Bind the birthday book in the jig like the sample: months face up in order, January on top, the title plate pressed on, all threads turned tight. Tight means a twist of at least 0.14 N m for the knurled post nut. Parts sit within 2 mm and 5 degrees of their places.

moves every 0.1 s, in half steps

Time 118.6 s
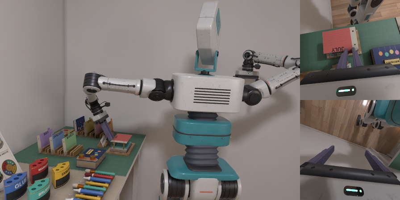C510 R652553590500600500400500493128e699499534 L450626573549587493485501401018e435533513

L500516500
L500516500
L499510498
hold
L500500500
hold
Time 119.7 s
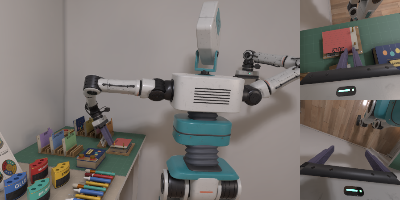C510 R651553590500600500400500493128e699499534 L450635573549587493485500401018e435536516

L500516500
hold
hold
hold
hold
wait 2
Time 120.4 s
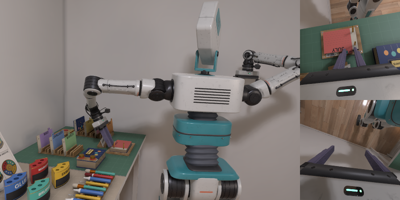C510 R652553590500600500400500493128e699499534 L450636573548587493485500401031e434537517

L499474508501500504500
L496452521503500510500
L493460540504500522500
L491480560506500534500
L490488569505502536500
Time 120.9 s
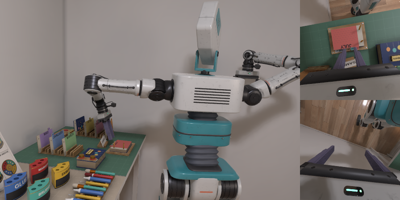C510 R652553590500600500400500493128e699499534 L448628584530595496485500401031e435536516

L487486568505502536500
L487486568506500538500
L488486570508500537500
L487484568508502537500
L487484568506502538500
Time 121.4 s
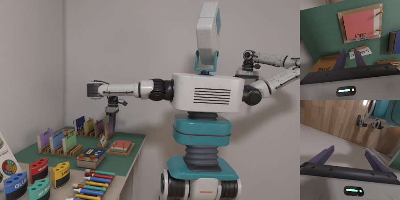C510 R652553590500600500400500493128e699499534 L445623603495600502484501401031e435545527

L488482567506500538500e511532560
L488482567506500538500e514528565
L487480568506502538500e520528568
L487482568505502536500
L487480568506500538500
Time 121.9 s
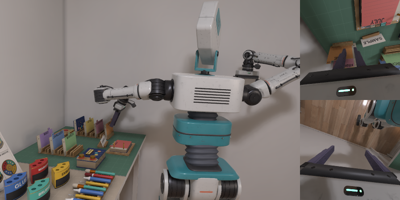C510 R652553590500600500400500493128e699499534 L442618622461592507483500401031e440553545

L488480567506500538500
L490478569506502538500
L491478567506502538500
L490476566508502537500
L492476564507502535500
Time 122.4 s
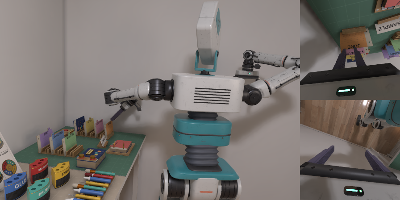C510 R652553590500600500400500493128e699499534 L439612640432572513482500402031e450559563

L493480553506502531500e538504549
L496484541505502524500e529498538
L497490522503502513500
hold
hold
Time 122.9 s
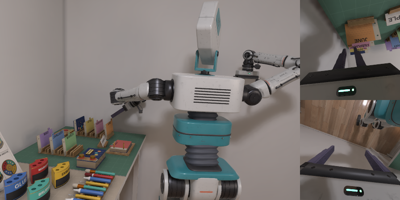C510 R652553590500600500400500493128e699499534 L438609648422561515481500402031e457559571

hold
L500502500
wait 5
L499502498
hold
hold
hold
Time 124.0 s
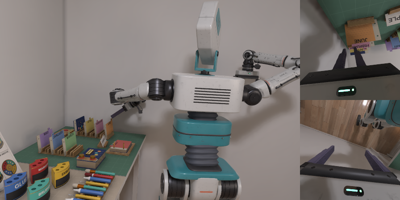C510 R651553590500600500400500493128e699499534 L438609648422561515481500402031e456559571

L496516501500498500500
L491530502
L491534502
L496528501
L497516500
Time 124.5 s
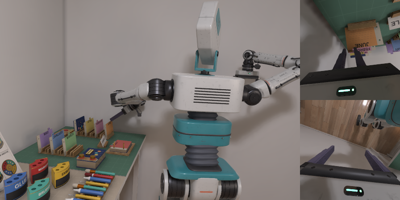C510 R651553590500600500400500493128e699499534 L436616648422561514482500402031e457562571

hold
hold
L500500500500500500469
hold
hold
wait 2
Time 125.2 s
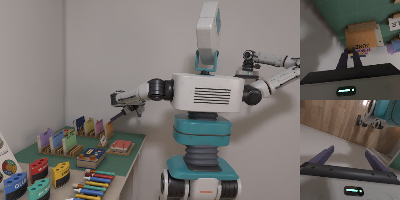C510 R652553590500600500400500493128e699499534 L436616648422561514482500402019e458562571

hold
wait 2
L496472501
L491440502
L488416501
L490410497500500497500
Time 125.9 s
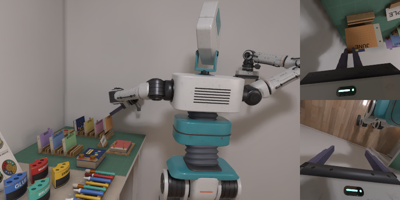C510 R652553590500600500400500493128e699499534 L434603648423562515482500402018e455558570

L495430484498498484500e476462485
L504462469495498474500e473466478
L511496461494500466500e473486468
L514520456493500465500e474496462
L516528455493498465500
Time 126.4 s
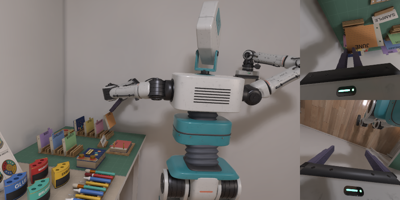C510 R651553590500600500400500493128e699499534 L436598638442581511482501402018e448552563

L519528455495498464500
L520528457494498462500
L519526455492498463500
L518524458495500464500
L520524457495500464500
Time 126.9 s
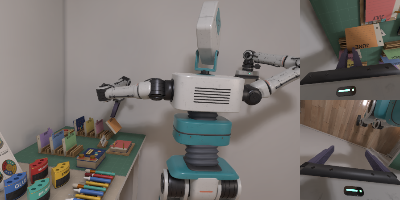C510 R652553590500600500400500493128e699499534 L442605626474596506484502401018e442552552

L519524455492498463500
L519522455492498463500
L520522457495500464500
L519522455495500464500
L519520455495498464500
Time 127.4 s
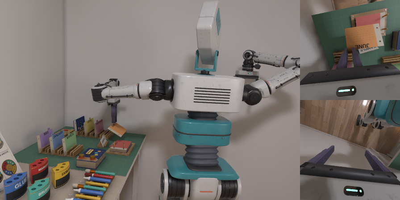C510 R652553590500600500400500493128e699499534 L447611614508600500485501401018e438550540

L520520457494498462500
L520518457494500462500
L519518455493500465500
L519518455493498465500
L517522459494498466500
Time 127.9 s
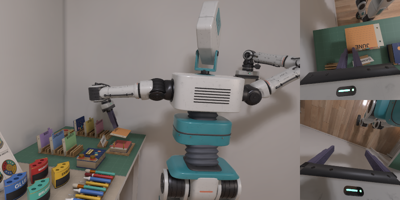C510 R652553590500600500400500493128e699499534 L452617602542591495487500401018e436549532

L512536473496500475500
L506544485
L504532495498500497500
hold
hold
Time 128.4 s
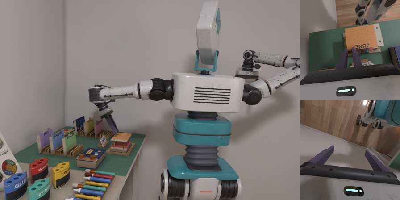C510 R652553590500600500400500493128e699499534 L454624599550587493487500401018e436551532

hold
hold
hold
L500498500
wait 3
L502506499
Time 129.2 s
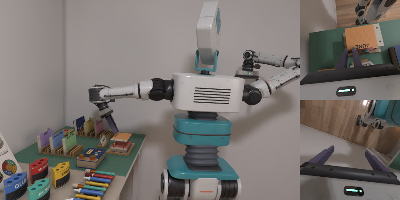C510 R652553590500600500400500493128e699499534 L454624599549587493487500401018e436551532

L500512497
L500516497
L500516500
L501518502
L500516500
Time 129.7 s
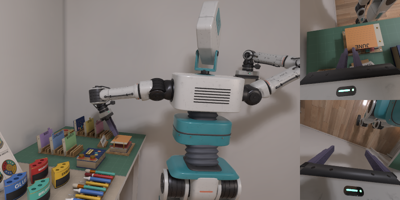C510 R652553590500600500400500493128e699499534 L454628599550587493487500401018e436552532

L499510498
hold
hold
hold
L500512500
L500524500
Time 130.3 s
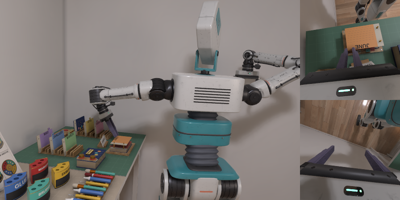C510 R652553590500600500400500493128e699499534 L454629599549587493487500401018e437553532

L500528500
L500524500501500502513
L500514500
hold
hold
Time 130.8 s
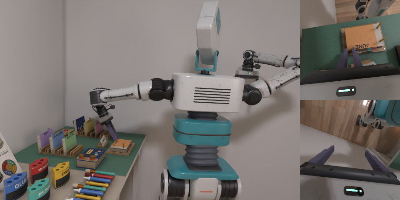C510 R652553590500600500400500493128e699499534 L454635599549587494487500401019e437555533

hold
hold
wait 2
L500466500
L494432499
L475418494502500509500
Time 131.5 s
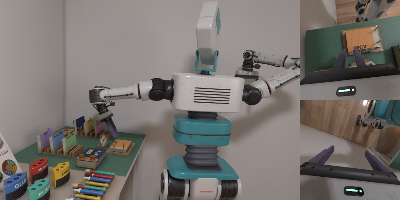C510 R651553590500600500400500493128e699498534 L453628599549587494487500401031e436552531

L453420488503500520500
L433446481504500528500
L417474478503500533500
L411488475505500536500
L409492477505500536500
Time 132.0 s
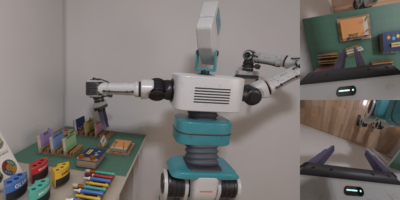C510 R651553590500600500400500493128e699499534 L434615594523597498487501401031e434540522

L409492474504500538500
L411492475504500538500
L409490477505500539500e501474469
L409490477505500539500
L409488477505500536500
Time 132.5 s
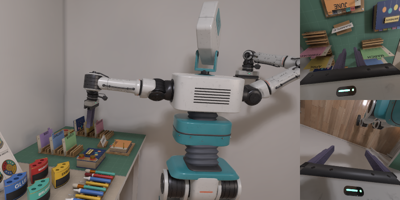C510 R652553590500600500400500493128e699499534 L409612587487599502487500401031e435532514

L411488475505500536500
L411486475505500539500
L411484475505500539500
L411486475504500538500
L411484475505500536500
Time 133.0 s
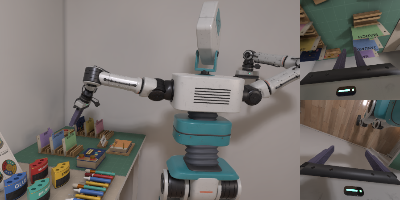C510 R652553590500600500400500493128e699499534 L386609581456590506487500401031e437525508

L411484475506500538500
L412482477505500539500
L412482477504500538500
L417488478504500535500
L445512484504500525500
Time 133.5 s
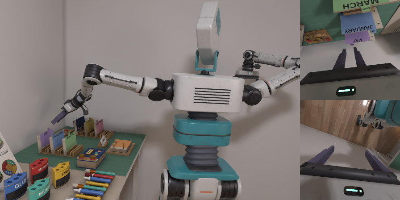C510 R652553590500600500400500493128e699499534 L359604574426566510486500401031e437523507

L473534491503500513500
L488528497500500507500
hold
hold
hold
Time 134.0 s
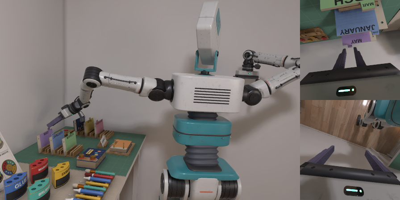C510 R652553590500600500400500493128e699499534 L355609573422561511486500401031e436526509

hold
hold
hold
L494514499
L492530499
L493534500
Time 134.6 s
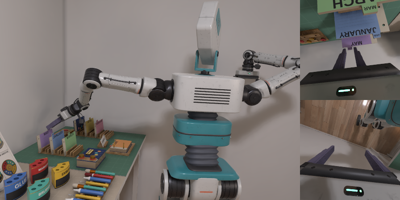C510 R652553590500600500400500493128e699499534 L354612572422561511486500401031e436528510

L497528500
L500514500
L500504500
L500500500
L500500500500500500469
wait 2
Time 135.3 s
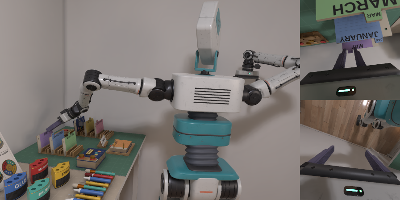C510 R652553590500600500400500493128e699499534 L354616573422561511486500401021e435530512

hold
hold
hold
L496472501
L493440500
L490416500
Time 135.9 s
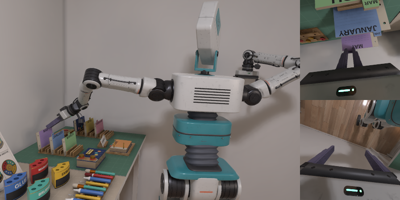C510 R651553590500600500400500493128e699499534 L353610573422561511487500401018e436527510

L487406503
L485398504
L487396503e511476474
L490398503500500497500
L498406504501500494500
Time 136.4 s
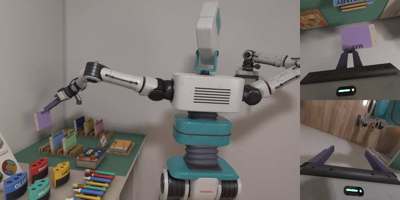C510 R652553590500600500400500493128e699498534 L350582573422562511486500401018e439520504

L530444510498500484500
L566486517496500472500
L584520521494500466500
L590542519495500464500
L592550518495500464500
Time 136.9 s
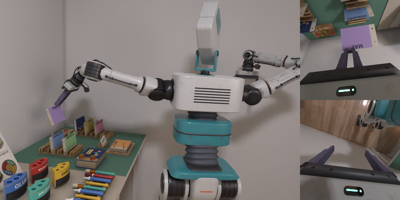C510 R652553590500600500400500493128e699499534 L367579577441580508486500401018e439519504

L592548518495500464500
L593548519495500464500
L593546519495500464500
L592544518494500462500
L593544517495500461500
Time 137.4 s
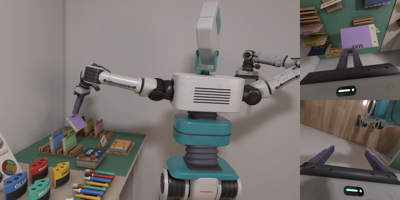C510 R652553590500600500400500493128e699499534 L390591582468595504487500401018e436525509

L595544518496500462500
L593542519495500464500
L592542518495500464500
L593542517495500464500
L593540517495500464500
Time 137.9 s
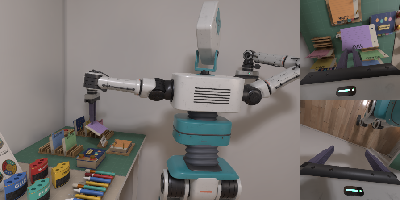C510 R651553590500600500400500493128e699499534 L416603587503600500487500401018e435532515

L593538519495500464500
L593538519495500464500
L593538517495500464500
L592540518496500465500
L583542517497500467500
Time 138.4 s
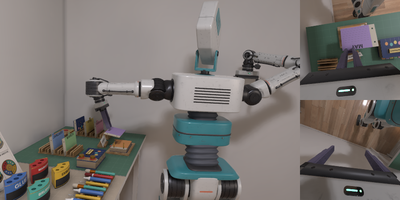C510 R652553590500600500400500493128e699499534 L445615592540592494486500401018e434542523

L557546512497500477500
L525548506
L507530502500500497500
hold
hold
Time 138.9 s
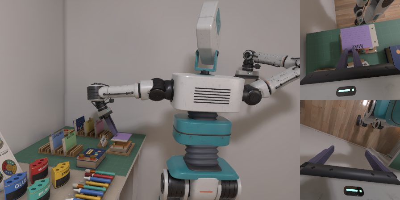C510 R651553590500600500400500493128e699499534 L453624594550587493486500401018e435548527

hold
L499506498500498500500
L499510498501498502500
L497514500
L499516498
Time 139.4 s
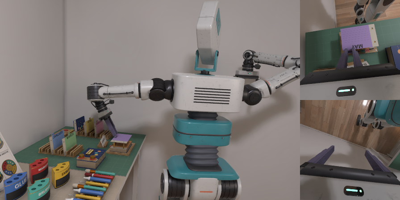C510 R652553590500600500400500493128e699499534 L453626594549587494487501401018e435548527

L500518500
L500516500
L500510500
hold
hold
hold
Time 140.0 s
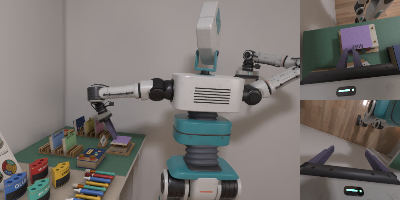C510 R652553590500600500400500493128e699499534 L453629594549587494487501401018e435549527

L500520500
L500536500500500500513
L500528500
hold
hold
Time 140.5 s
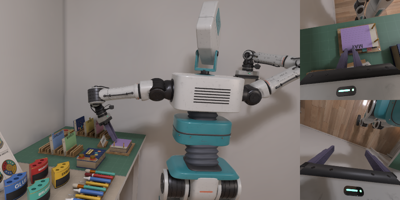C510 R651553590500600500400500493128e699499534 L453634594549587494487501401018e436552528

hold
hold
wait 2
L500466500
L497432502500500503500
L487418513501500512500
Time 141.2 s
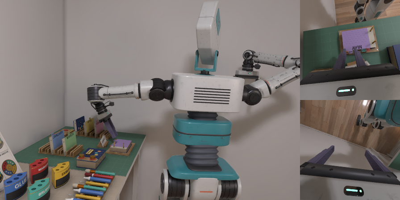C510 R651553590500600500400500493128e699499534 L452627594548588494487500401031e435548527

L474420525503500520500
L460446536504500528500
L453474544506502534500
L453490547505502536500
L451494548505502536500
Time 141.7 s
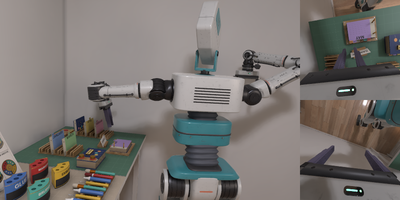C510 R651553590500600500400500493128e699499534 L442614604522597498486501401031e436548531

L450494546505502536500
L450492546506500538500
L450492546506500538500
L450490546506502538500
L450490546506502538500e508502530
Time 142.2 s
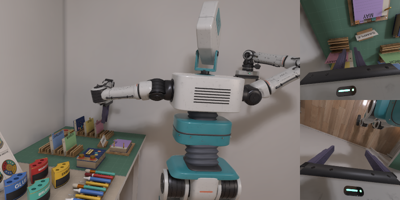C510 R652553590500600500400500493128e699499534 L428612617487599503485501401031e438552540

L450488546506502538500
L450488546506502538500
L450488546506502538500
L450486546506502538500
L451486545506502538500
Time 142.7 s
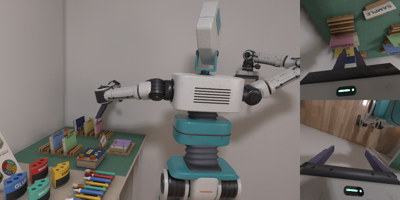C510 R652553590500600500400500493128e699499534 L414608630453588509483501402031e441554549

L451484545506500538500
L453484547506502538500
L453486547506502538500
L456490544507502535500
L470512530504502525500
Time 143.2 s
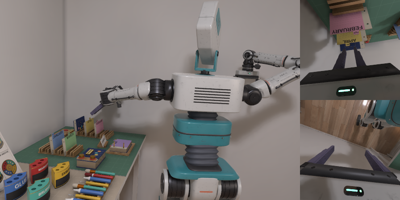C510 R652553590500600500400500493128e699499534 L401604642426566514481500402031e446558558

L484534515503500513500
L494530505502500506500
hold
hold
hold
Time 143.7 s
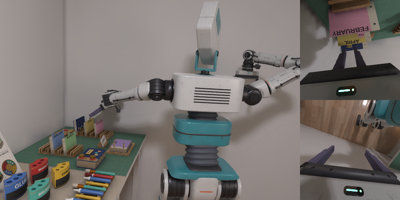C510 R652553590500600500400500493128e699499534 L399609644422561515481500402031e448561560

hold
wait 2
L494516499
L490530500
L492532503500502500500
L497526502
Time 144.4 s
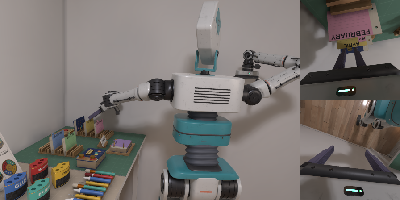C510 R651553590500600500400500493128e699499534 L397614645422561515481500402031e449562560

L499516498
hold
L500500500
L500500500500500500469
hold
hold
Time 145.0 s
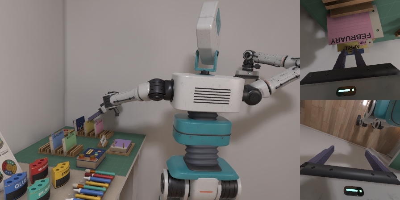C510 R652553590500600500400500493128e699499534 L397616645422561516480500402031e449563560

hold
hold
hold
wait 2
L497472502
L492442503e489472499
